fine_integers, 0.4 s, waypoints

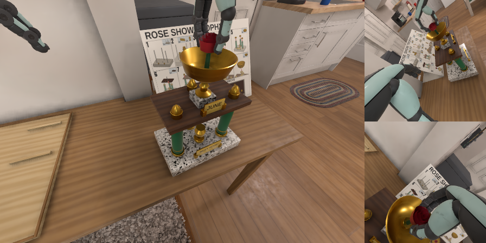R 570 -45 299, -2 1 -100, 90 44 -2, 28, tips 13 14 105, 20 56 105, 5 54 106. L 443 210 309, 0 -3 -100, -84 55 -2, 81, tips 12 25 95, 18 -103 96, 4 -103 97. Base. Head 0 21. Camera 316 1 374, 68 0 -73, 0 -100 0
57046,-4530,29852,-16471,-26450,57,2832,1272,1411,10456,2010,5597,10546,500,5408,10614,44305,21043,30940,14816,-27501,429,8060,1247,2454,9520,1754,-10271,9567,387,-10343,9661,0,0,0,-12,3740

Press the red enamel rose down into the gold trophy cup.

56939,-4507,30076,-16468,-26454,55,1106,1374,3618,9926,1830,4517,10205,525,4519,10198,44270,21032,30953,14821,-27508,421,8060,1213,2446,9505,1751,-10317,9549,390,-10390,9627,-7,-18,-3,-5,3746
